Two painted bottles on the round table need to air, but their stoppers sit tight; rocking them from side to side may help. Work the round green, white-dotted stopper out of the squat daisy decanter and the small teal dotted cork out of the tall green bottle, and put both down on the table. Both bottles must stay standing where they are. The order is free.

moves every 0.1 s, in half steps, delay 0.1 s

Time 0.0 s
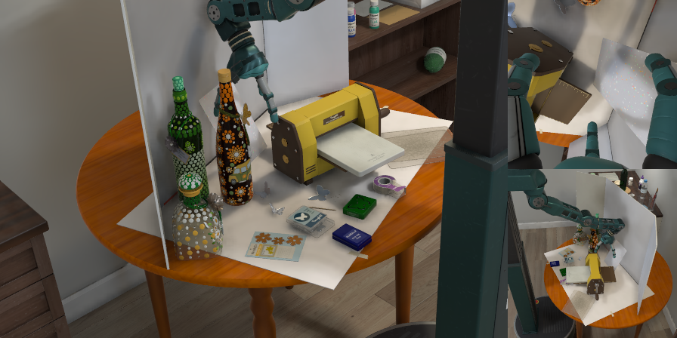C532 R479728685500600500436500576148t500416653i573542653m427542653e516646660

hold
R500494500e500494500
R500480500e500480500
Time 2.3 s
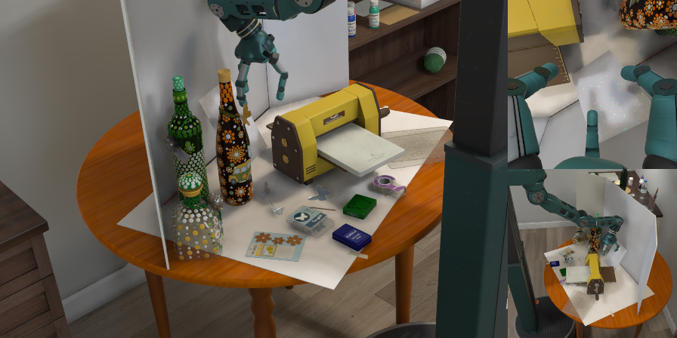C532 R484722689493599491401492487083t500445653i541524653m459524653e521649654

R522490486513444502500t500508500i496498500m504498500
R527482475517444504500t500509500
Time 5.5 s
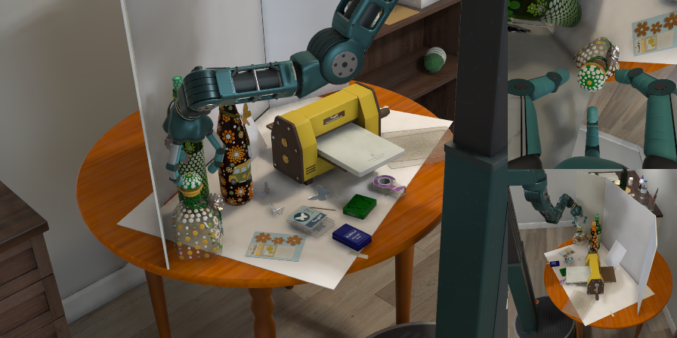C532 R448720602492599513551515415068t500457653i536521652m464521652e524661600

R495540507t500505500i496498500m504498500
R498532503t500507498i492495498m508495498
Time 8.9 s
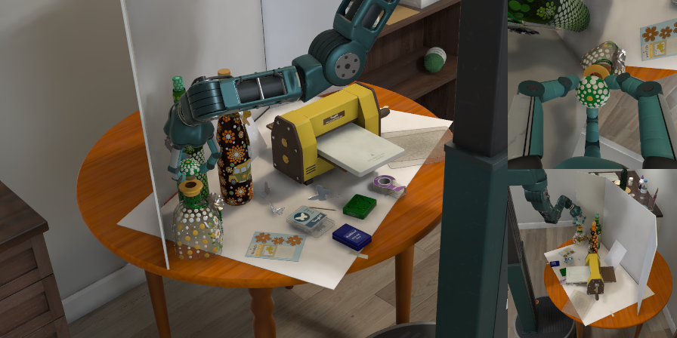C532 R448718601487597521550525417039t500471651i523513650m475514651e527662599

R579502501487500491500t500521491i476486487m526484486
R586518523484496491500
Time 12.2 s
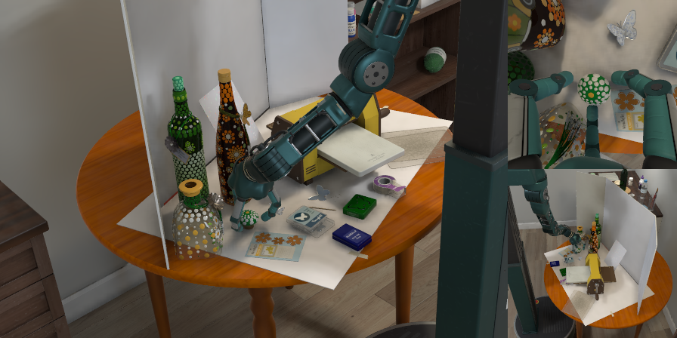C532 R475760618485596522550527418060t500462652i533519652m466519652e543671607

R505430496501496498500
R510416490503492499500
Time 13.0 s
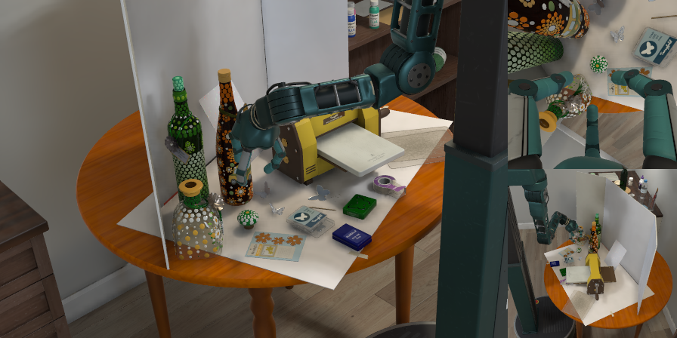C532 R479724614481595523560530426061t500462652i533519652m466519652e561675612

R469400517497508498500
R467402523495512497500
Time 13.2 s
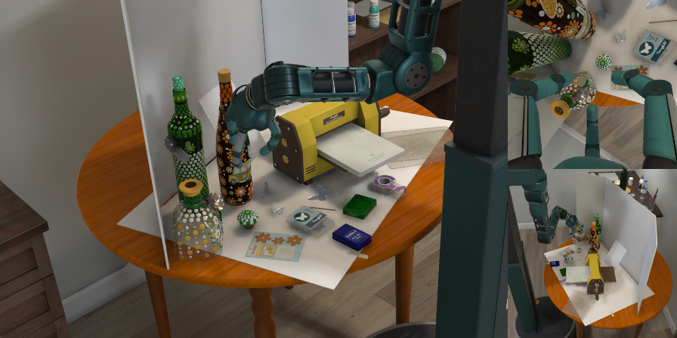C532 R475710616483596523558529424061t500462652i533519652m466519652e556674611

R464404528496512495500
R460406530495512497500
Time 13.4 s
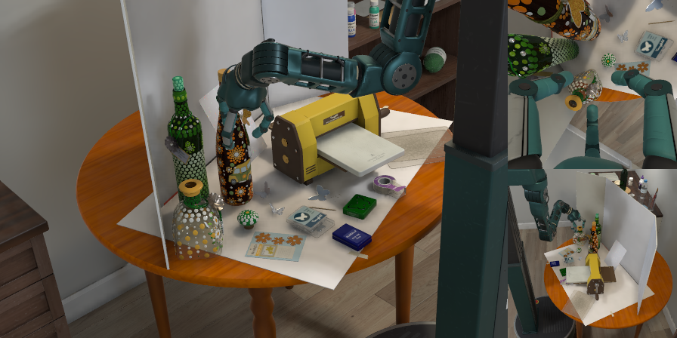C532 R471700619485597522555526421061t500462652i533519652m466519652e549673609

R453412536495510497500
R448418540495508497500
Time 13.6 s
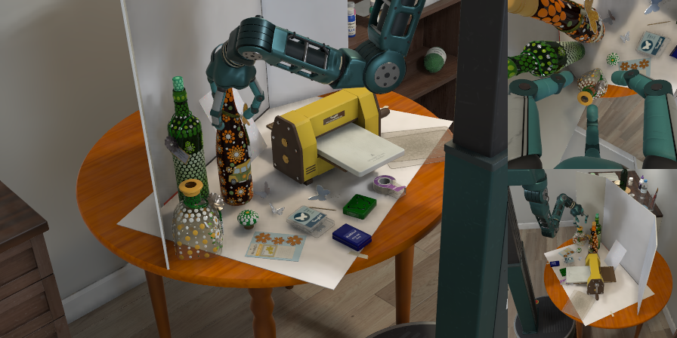C532 R468693621486597520553525419061t500462652i533519652m466520652e540670609

R441428547497506498500
R436438551
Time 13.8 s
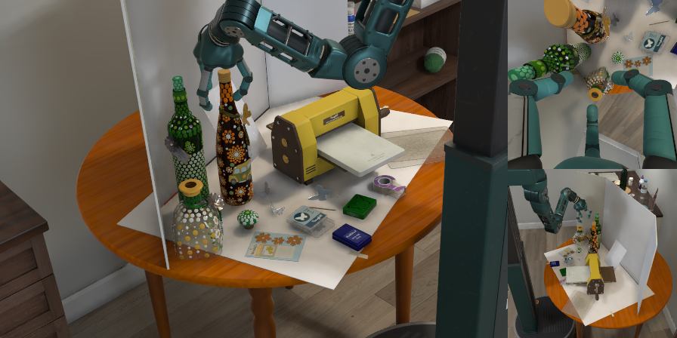C532 R460683627489598519551522417061t500462652i533519652m466520652e531666610

R433458551
R437480549
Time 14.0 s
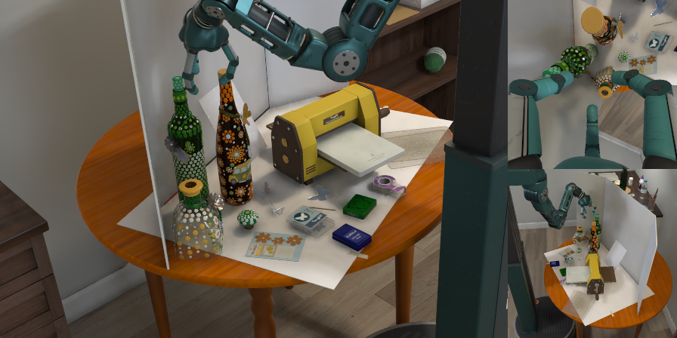C532 R455678631489598519550522416061t500462652i533519652m466520652e523661612

R450500541
R462510530
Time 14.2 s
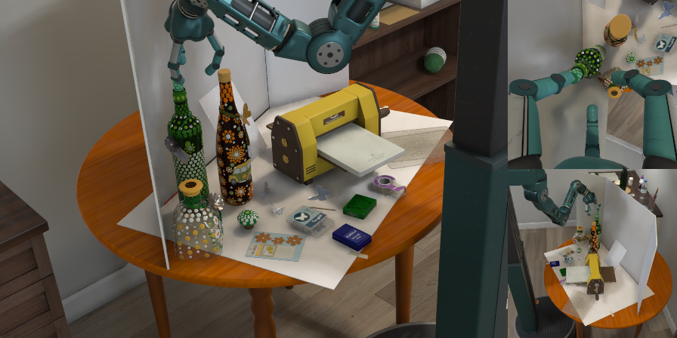C532 R447677637489598519551522417061t500462652i533519652m466520652e519659614

R481510516
hold
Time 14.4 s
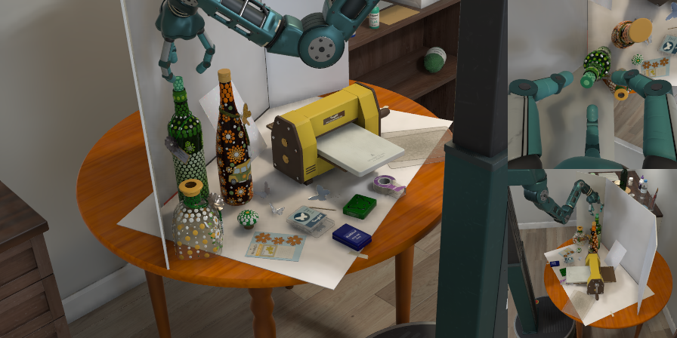C532 R445678639489598519551522417061t500462652i533519652m466520652e518658615

hold
R501500498
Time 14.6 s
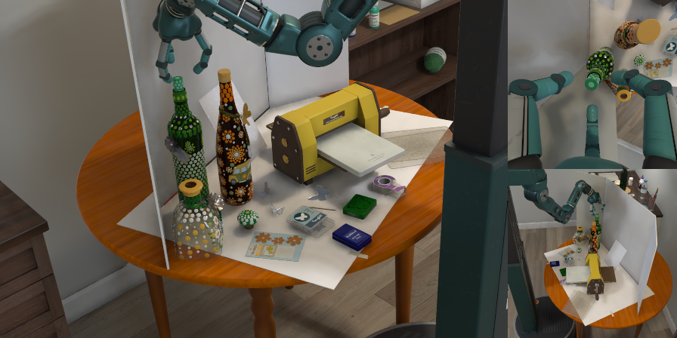C532 R445679639489598519551522417061t500462652i533519652m466520652e518658615

Rt500502500i498499500m502499500
R497508501t500508500i493496500m507496500
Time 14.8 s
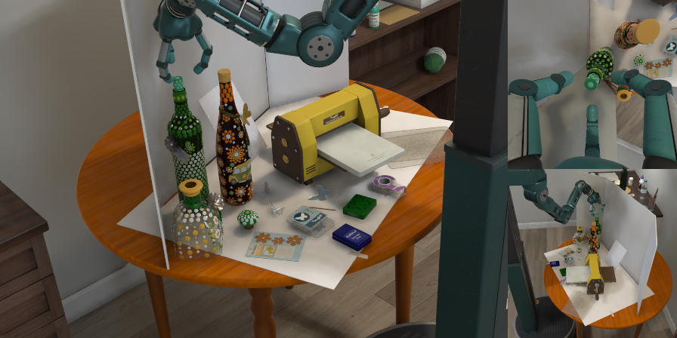C532 R445679639488598519551522417060t500462652i533519652m466519652e518658615

R494514501t500511500i490494500m510494500
R494518501t500511500i490494500m510494500
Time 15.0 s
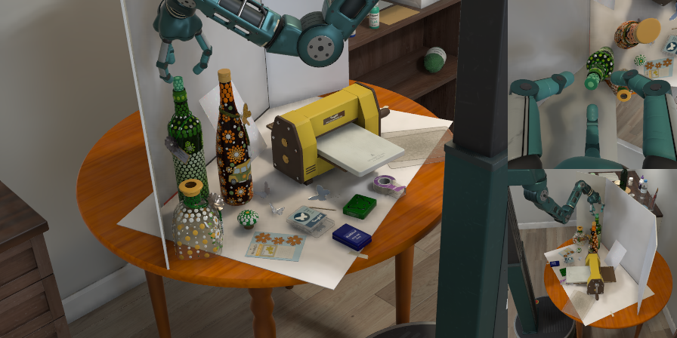C532 R444680639488598519551522417047t500469652i528516652m472516652e518658615

R496516502t500511500i490494500m510494500
R498516503t500511500i490494500m510494500
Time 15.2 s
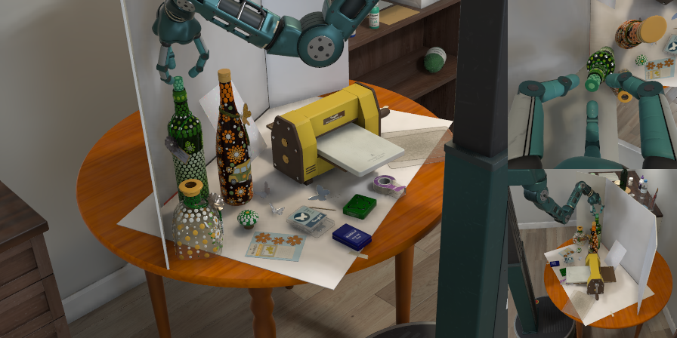C532 R444682639489598519551522417033t500476652i522513652m478513652e519658615

R499516502t500501500i498499500m502499500
R500516500t500503499i495497498m505497498
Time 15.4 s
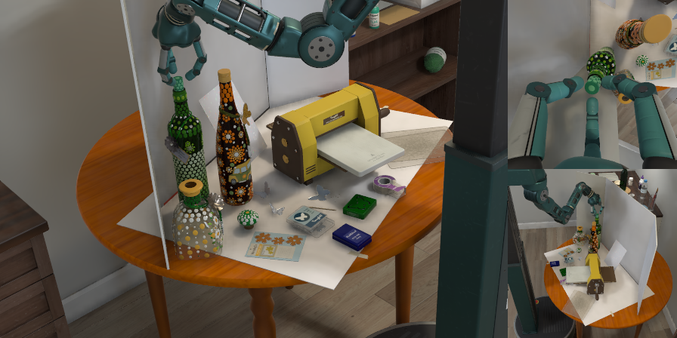C532 R443683640488598519550522417023t500481652i517510653m482510653e519659615

R500516500t500504500i496498500m504498500
R500512500t500504500
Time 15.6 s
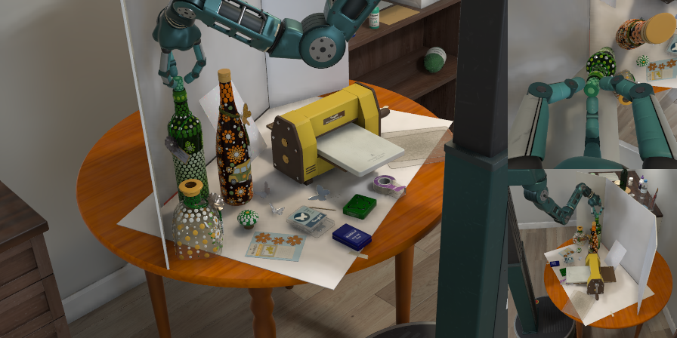C532 R443685640488597519550522417020t500481652i515509652m484509652e519659615

R501508498t500499500i501500500m499500500
R501506498t500501499i498499498m503498498
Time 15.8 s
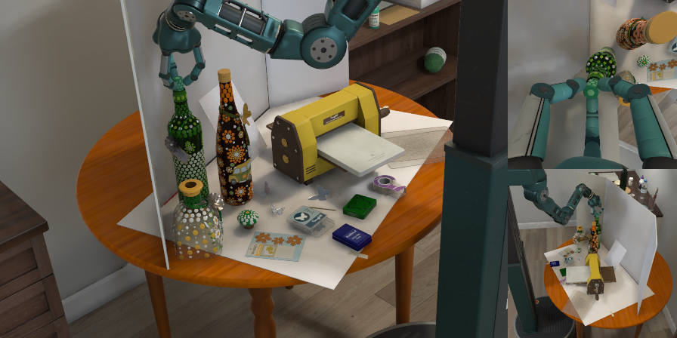C532 R443686639488597519550522417020t500481653i515509652m484509653e520659615

R500508500
Rt500505499i497498499m504498499
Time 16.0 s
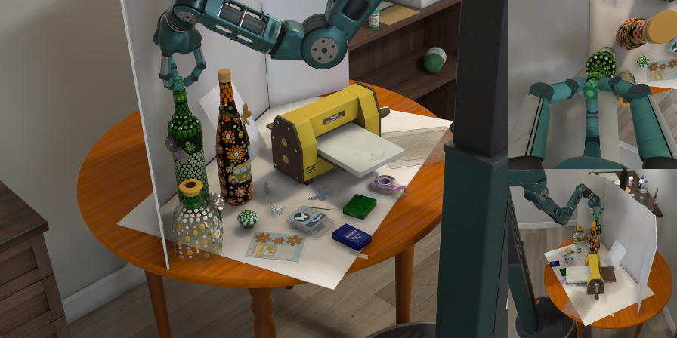C532 R443686639488597519550522417019t500480652i514508651m485509652e520659615

hold
R502504501
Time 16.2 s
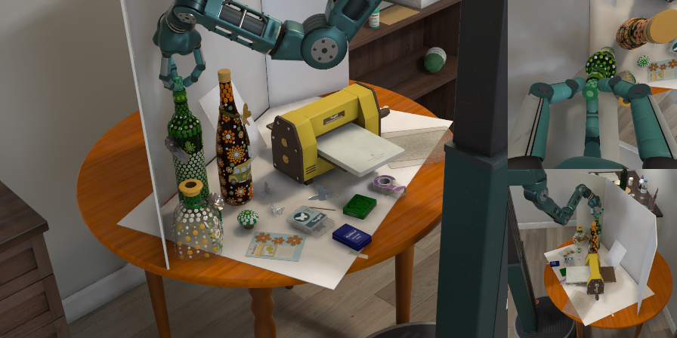C532 R443686639488597519550522417018t500481653i514508652m485509652e520659615

R502506501
R500514500
R500522500
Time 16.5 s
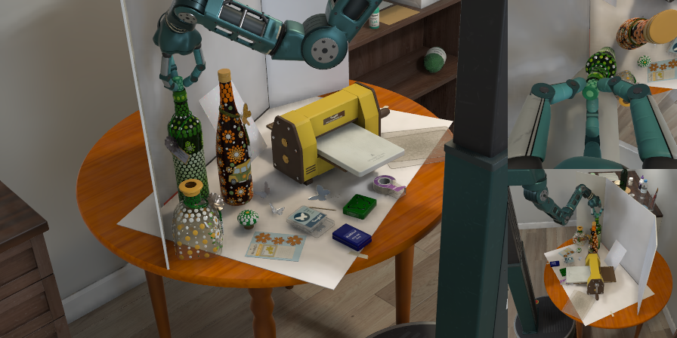C532 R443687639488597519550523417018t500481653i514508651m485509652e520659615

R502520501
hold
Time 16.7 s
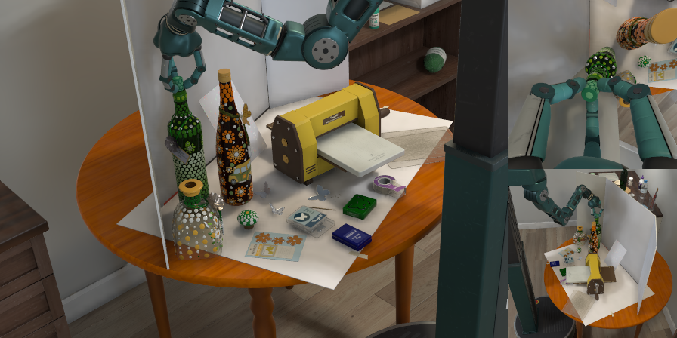C532 R443689639488597519550523417018t500481653i514508651m485509652e521660615

hold
R500510500t500507497i495496498m506496497
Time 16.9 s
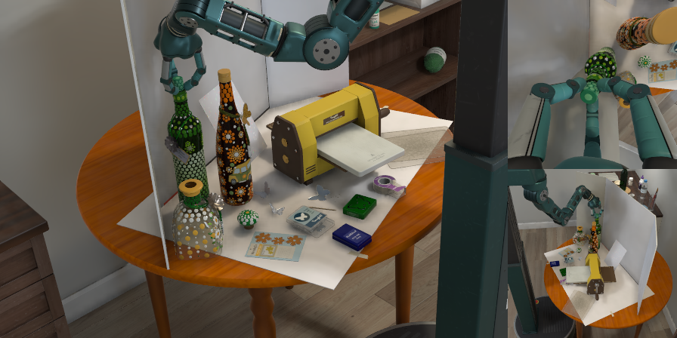C532 R443689639488597519550523417018t500481653i514508651m485509652e521660615

R500512500501500498500t500516492i483490491m518489490
R501512498508500503500t500526484i472483479m529483478
R501512498513500506500t500531480i467480473m534480472
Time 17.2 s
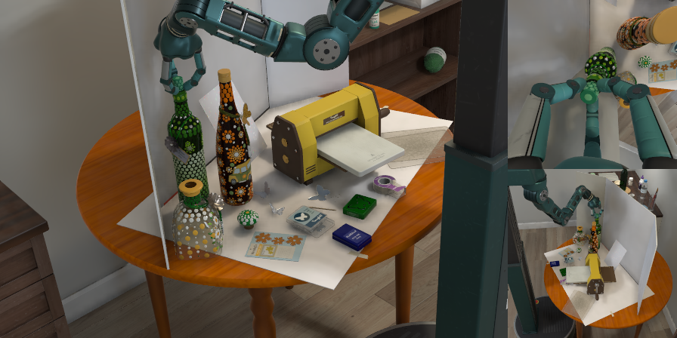C532 R443689639487597520550524417017t500482652i513508651m485508651e521660614

R501512498516500509500m534480471
R501512498518500510500t500530481i466481471m535480471
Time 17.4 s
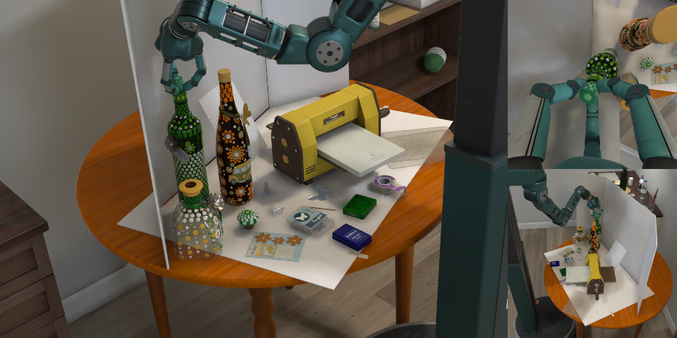C532 R443689639484596525549529418017t500482652i513508651m485508651e523662613

R501512498519500508500
R500514500519500508500
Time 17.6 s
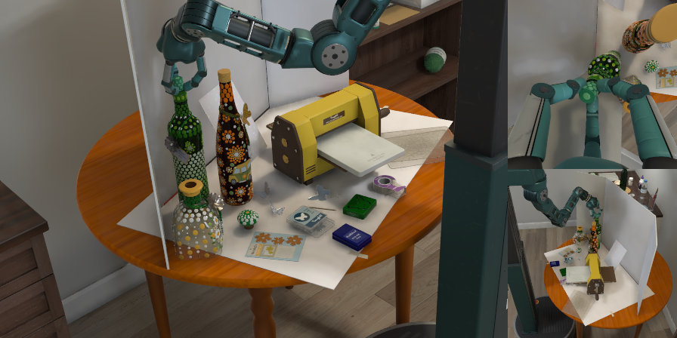C532 R444689639481594530548535420017t500481653i513508651m485508651e525663612

R500514500519500511500
R500514500519500511500
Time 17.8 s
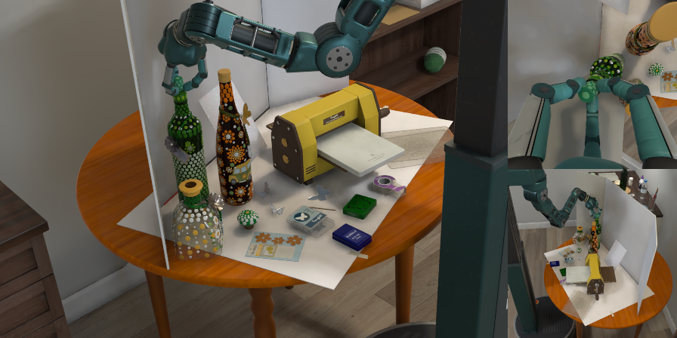C532 R444689639477590537546543423016t500482652i512507651m486508651e527664611

hold
hold
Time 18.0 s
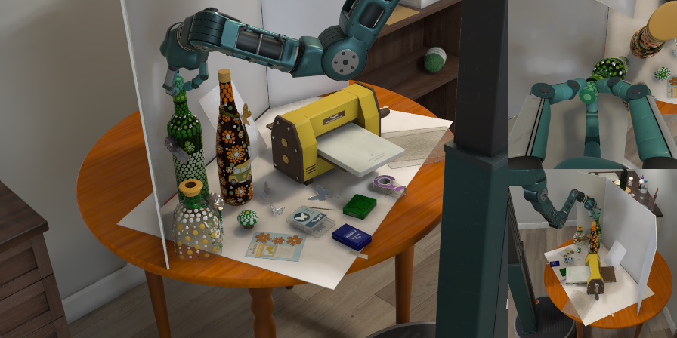C532 R444689639475588540545548425016t500482652i512507651m486508651e529665610

hold
R498510506488502492500t500526484i471483478m530482477
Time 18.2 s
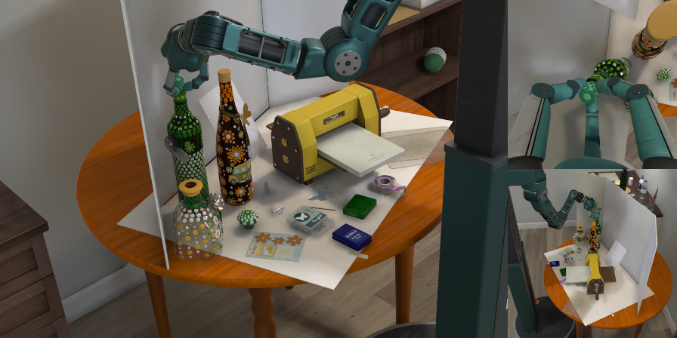C532 R444689639475588541545548425016t500482652i512507650m486508651e529665610

R497506508477500484500t500524486i474485481m527484480
R496502509474500482500t500522488i476486484m525485483
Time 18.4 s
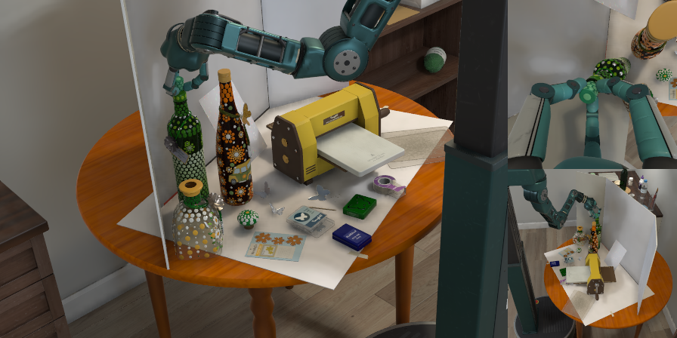C532 R444689639478591535547542422016t500482652i512507651m486508651e526663612

R497498505475500483500t500520489i478487485m524486484
R498488503484500489500t500519490i479488486m523487485
